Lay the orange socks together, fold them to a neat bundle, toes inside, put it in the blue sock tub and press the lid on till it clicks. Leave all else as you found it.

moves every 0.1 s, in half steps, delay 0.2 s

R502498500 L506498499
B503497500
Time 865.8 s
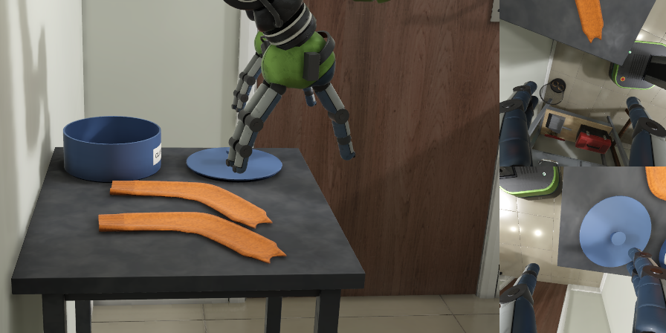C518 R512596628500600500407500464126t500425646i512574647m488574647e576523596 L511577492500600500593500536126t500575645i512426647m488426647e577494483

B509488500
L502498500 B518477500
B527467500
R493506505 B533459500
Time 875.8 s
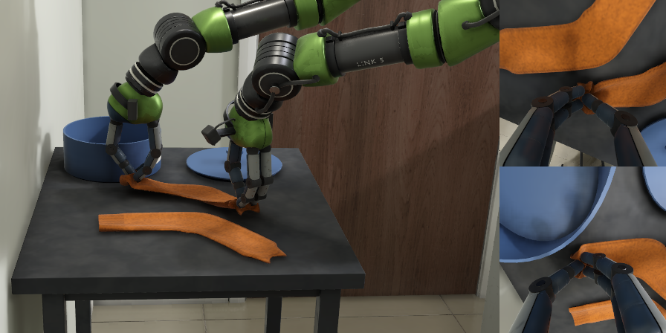C518 R451615582500600500600500502000t500493646i512506647m488506647e547528602 L498615557500600500444500583000t500507646i512494647m488494647e583527515

R501468482 L503468481
hold
R501492496
hold
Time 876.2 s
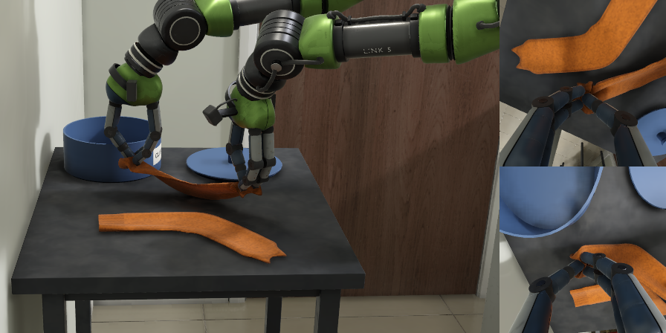C518 R451608578499600500600501502000t500493646i512506647m488506647e550529602 L499607553500600500444500583000t500507646i512494647m488495647e588528513

L502498500
hold
R504498497 L502498498
R504500489500498500500 L505500491500498500500
R504500475500496500500 L509500480500496500500
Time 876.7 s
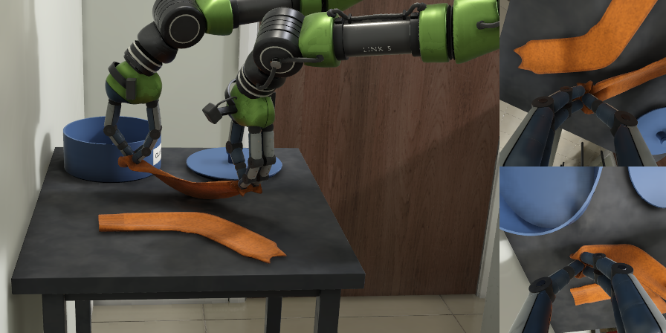C518 R451607578500600500600500502000t500493646i512506647m488506647e550529602 L499607553500600500444500583000t500507646i512494647m488495647e588529513

R506500452500492500500 L514500465500492500500
R508500432500488500500 L520500450500490502500
R512500417500486500500 L524502437500488502500
R512502408500486500500 L526504430500486500500
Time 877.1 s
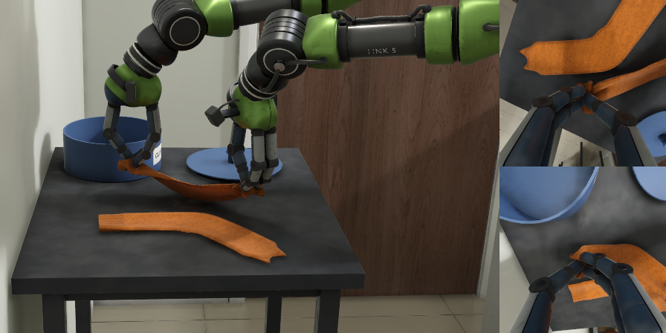C518 R452607573500600500600500504000t500493646i512506647m488506647e549529601 L500607549500600500442500581000t500507646i512494647m488495647e590529512

R511504411500488500500 L523506431500486500500
R508510419500490500500 L518512438500488500500
R503516435500492500500 L509518448
R497522450 L503524459
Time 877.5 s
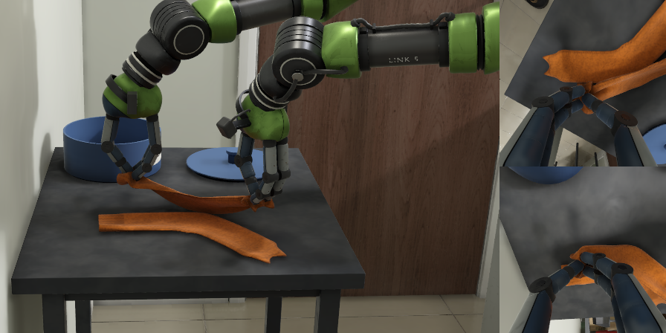C518 R453608559500600501599500512000t500493646i512506647m488506647e546527597 L503608538500600501436500577000t500507646i512494647m488495647e596530508

R495526462 L498526464498498500500
R494528467 L495528468t500490496i500507497
R493526471t500503497i500498498m500498498 L493526471t500497498i500501498m500501498
R496522476t500491499i500510499m500510499 L496524476t500509499i500490499m500490499
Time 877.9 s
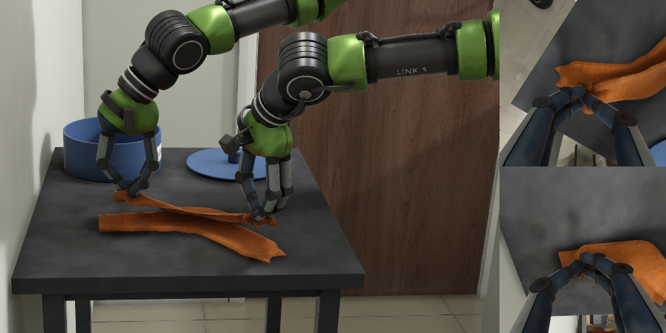C518 R453612550500600501599500515000t500493646i512506647m488506647e542525592 L503612531500600500434500575000t500507646i512494647m488494647e598531507

R497514482t500482499i500517499m500518499 L499518480t500517500i500482500m500482500
R500506488t500481500i500519500m500519500 L504512485t500519500i500482500m500482500
R501496496t500488500i500513500m500512500 L509506484t500512501
R502486500i500506500 L517506481t500505500i500495500m500495500
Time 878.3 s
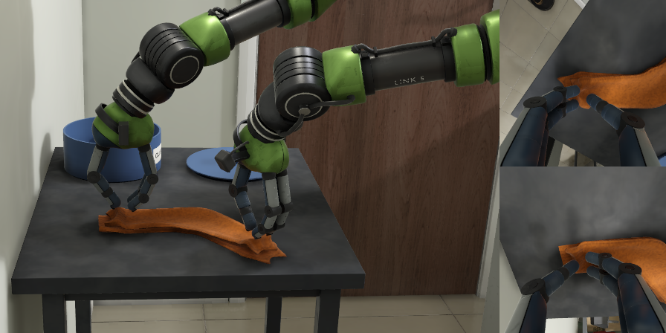C518 R451616546500600501599500515017t500482645i512516646m488516646e537523588 L502616527500600500434500575017t500518645i512484646m488484646e595530507

R502476500m500501500 L522506476
R502474500 L526508473
R502476500 L522506476
R502482500 L519504482
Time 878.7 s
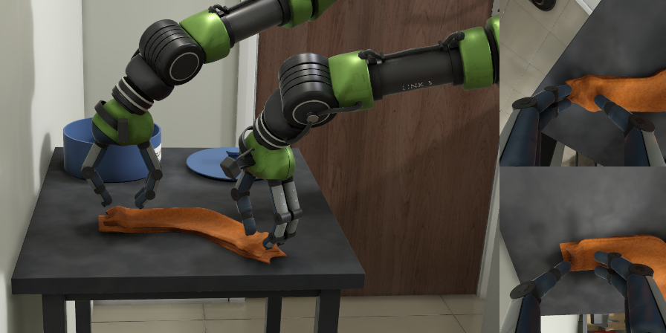C518 R451614546500600500599500515033t500474645i512525646m488524646e537523588 L505617524500600500434500575033t500526645i512476646m488476647e597531506

L512502490
R502494502
hold
hold
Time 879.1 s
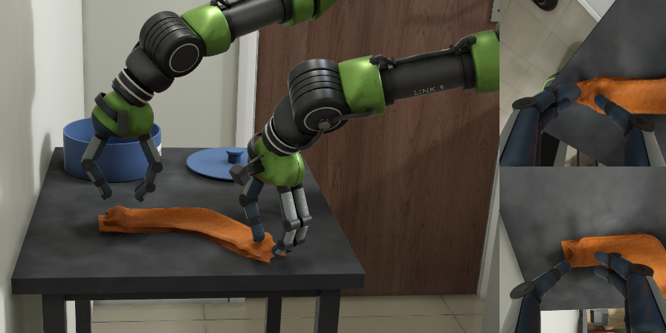C518 R451611546500600500599500515033t500474645i512525646m488524646e539523589 L507618521500600500434500575033t500526645i512476646m488476647e600531505

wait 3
R506492499500502500500t500499500i500501500m500501500 L502490500
R513486496500506500500 L502480500
R532482488500516500500 L503464495
R555484478500528500500 L506452487500502500500
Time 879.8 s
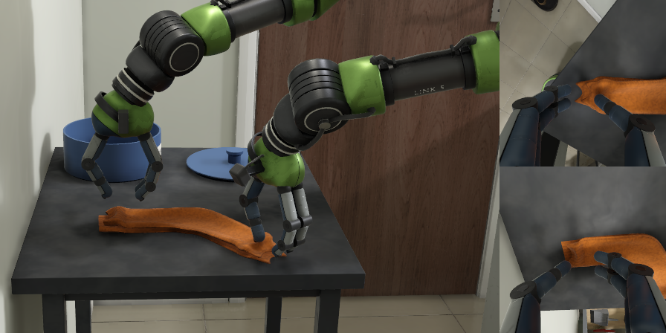C518 R452611546500600500599500515033t500474645i512525646m488524646e539524589 L507618520500600500434500575033t500526645i512476646m488476647e600531505

R584488467500544500500 L510444466500504500500
R606492457500558502500 L516444442500506500500
R623498450500566502500 L523454413500510500500
R633502448500572502500 L531464389500512500500
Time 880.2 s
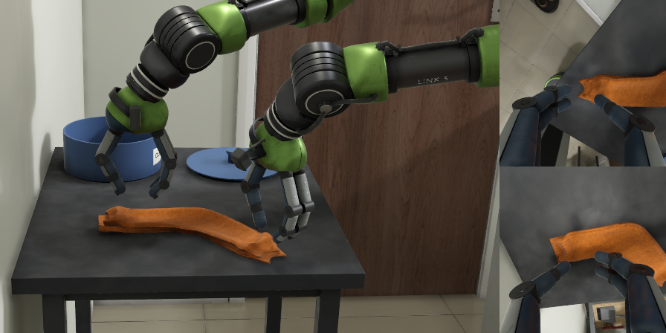C518 R459609543500600500600500501035t500473645i512526646m488525646e545526589 L508611518500600500434500575033t500526645i512476646m488476647e603531505

R635504446500574500500 L537472372500514498500
R635506446500574500500 L537474364500514498500
R627506449500570500500 L536476360500516498500
R614506456500562498500 L536476360500516500500
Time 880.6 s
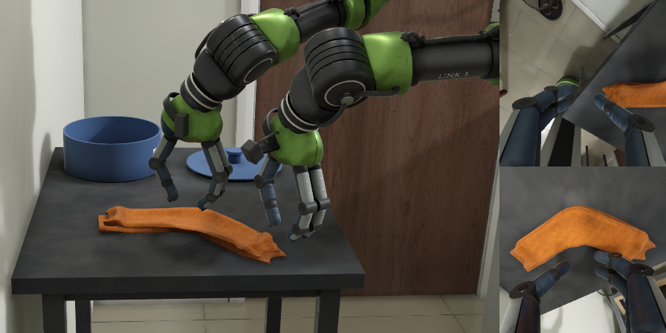C518 R480609534499600500593501462035t500473645i512526646m488525646e553528588 L512604502499600500439499579033t500526645i512476646m488476647e607532504

R591504466500550498500 L534478370498514500500
R567502476500536498500 L531480385498512498500
R540500485500522498500 L525484412498510498500
L517488436498508498500
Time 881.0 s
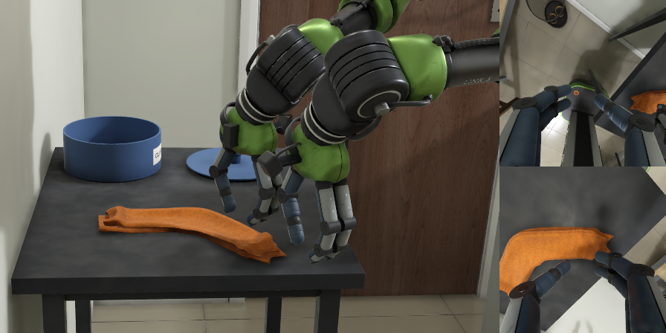C518 R499610526499600500573501432035t500473645i512526646m488525646e557527584 L518601479499600501446499584033t500526645i512476646m488476647e604531502

L510494466
hold
hold
hold
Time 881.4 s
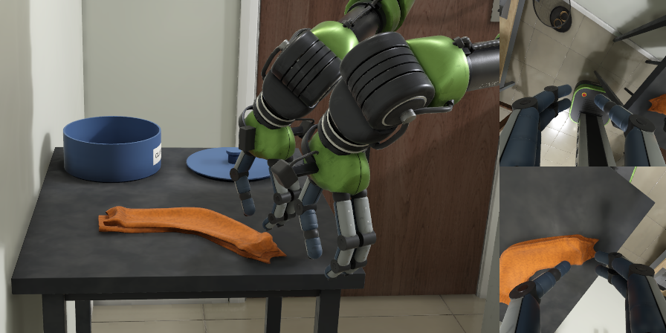C518 R504610524499600500566501425035t500473645i512526646m488525646e557527582 L521599466499600500450499587033t500526645i512476646m488476647e602531498

L502498502
hold
hold
hold
R501500504 L501498504
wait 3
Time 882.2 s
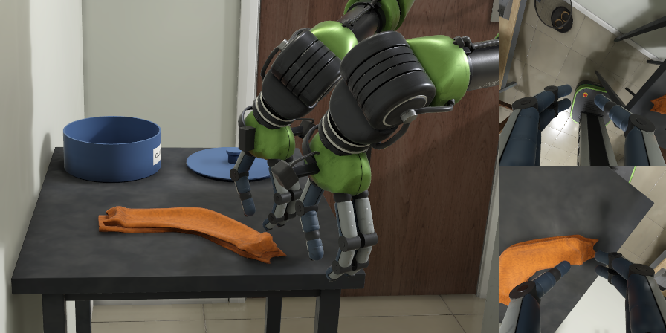C518 R504610524500600500566500425035t500473645i512526646m488525646e557527582 L521599465500600500451500587033t500526645i512476646m488476647e601531498

R505514505
R507530507t500503500i500497500m500498500
R510546508t500499500i500501500m500501500
R510552508500498500500t500503500i500498500m500498500
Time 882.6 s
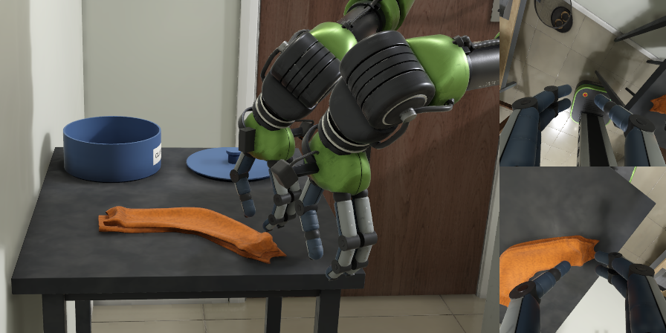C518 R504611525500600500566500425035t500473645i512526646m488525646e557527582 L521598466500600500451500587033t500526645i512476646m488476647e601531498

R507548507t500499500i500501500m500501500
R505540503t500503500i500496500m500497500
R503528504500500500500t500504500i500496500m500496500
R501518504i500496500
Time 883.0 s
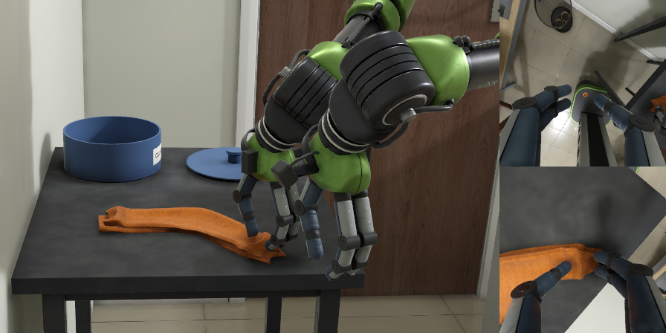C518 R505619526500600500567500426033t500475645i512525646m488525646e556526580 L521598466500600500451500587033t500526645i512476646m488476647e601531498

R499510504t500504500i500495500m500496500
R497506507t500504500m500496500
R495506509i500496500m500496500
R495506509t500503501i500496501m500496501
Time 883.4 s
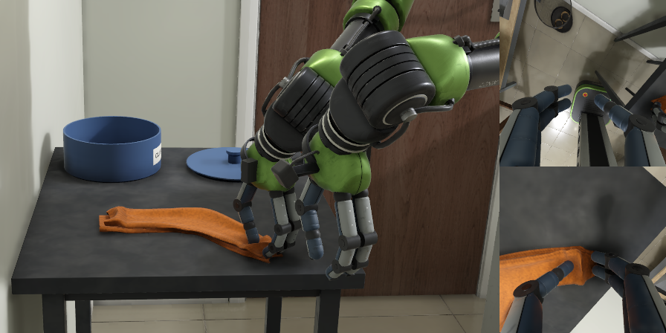C518 R505622526499600501567501426024t500479645i512520646m488520646e555525579 L521598466500600500451500587033t500526645i512476646m488476647e601531498

R495506509t500503501i500496501m500496501
R495506509t500503501i500496500m500495500
R496506511t500504501i500495500m500494500
R496506511t500504500i500495500m500494499
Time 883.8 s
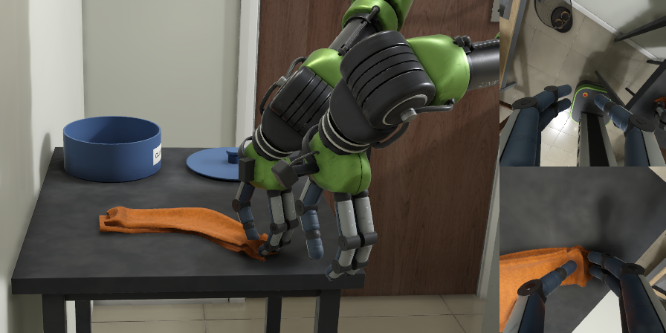C518 R504622527499600500567501425015t500483645i512515647m488516647e555525579 L521598466500600500451500587033t500526645i512476646m488476647e601531498

R496506511t500504501m500494500
R496506511t500504500i500495500m500494499
R495506509t500503501i500496500m500495500
R497506509t500504501i500495501m500494500
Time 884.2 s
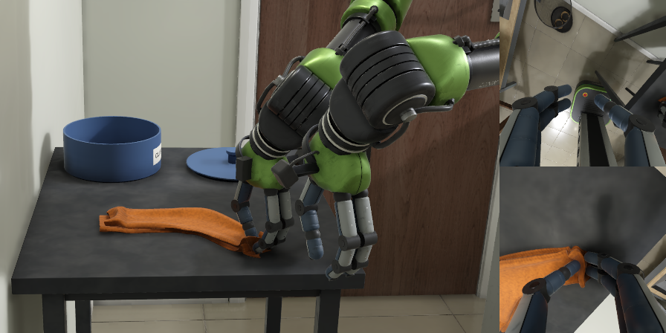C518 R503622528499600500567501426004t500489645i512511646m488510647e555526580 L521598466500600500451500587033t500526645i512476646m488476647e601531498

Ri500495500m500494500
Rt500499500i500495500m500493499
Ri500493499m500497498
Ri500493499
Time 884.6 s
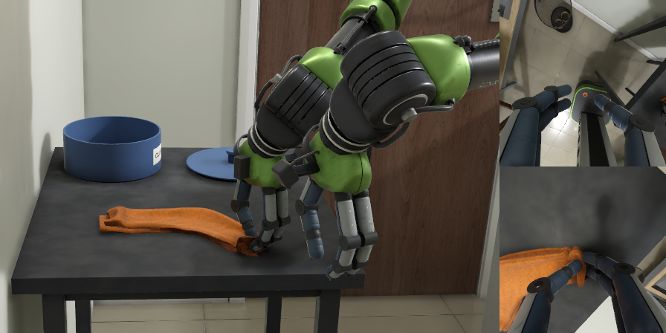C518 R503622528500600500567500426000t500491646i512507647m488508648e555526580 L522598466500600500451500587033t500526645i512476646m488476647e601531498

Rt500504499i500497499m500494498
Rt500508498i500496497m500492497
R499502506500498500500t500511496i500494496m500489496
R497490509500492500500m500490496
R488472512500484500500
R476452516500474500500
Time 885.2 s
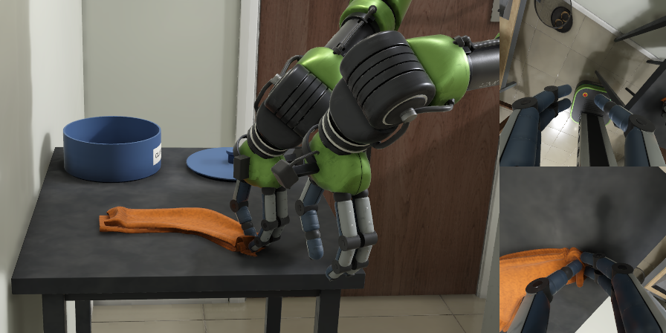C518 R502622528500600500567500426000t500491645i512505647m488507648e555526580 L521598466500600500451500587033t500526645i512476646m488476647e601531498

R463440523500468500500
R453440531500466500500
R441446537500466500500
R432458540500468502500
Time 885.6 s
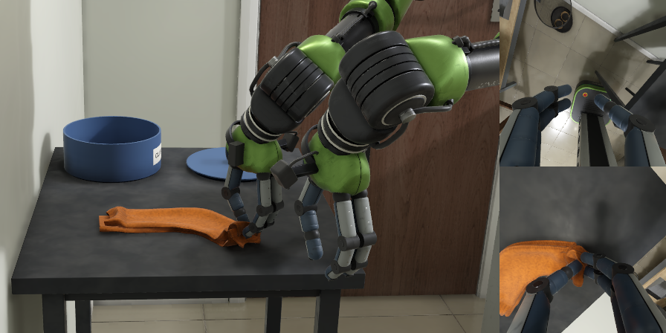C518 R499616530500600500575500434000t500491645i512505646m488506647e557528586 L521598466500600500451500587033t500526645i512476646m488476647e601531498

R426472541500466502500
R424486544500466502500
R424502542500466500500
R430520541500466500500
